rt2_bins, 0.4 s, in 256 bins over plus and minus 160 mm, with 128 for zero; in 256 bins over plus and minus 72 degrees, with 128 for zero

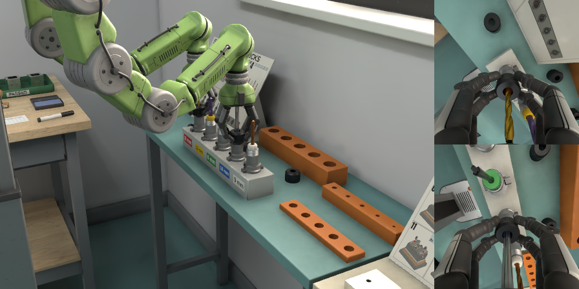R 505 -45 130, 1 0 -100, 97 -24 1, 22, tips 19 -18 146, 18 20 146, -18 21 146, -18 -20 146. L 506 202 128, 0 0 -100, 83 -56 0, 22, tips 20 20 146, 18 -18 145, -18 -20 145, -18 22 146. Base. Camera -125 -1180 655, 41 82 -39, 89 -45 -1

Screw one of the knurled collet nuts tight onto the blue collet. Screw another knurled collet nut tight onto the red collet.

0 128 128 128 128 128 128 180 128 122 128 128 134 129 128 135 128 128 122 128 128 128 128 128 128 128 180 127 129 128 128 127 128 128 128 128 128 129 128 128 128 128
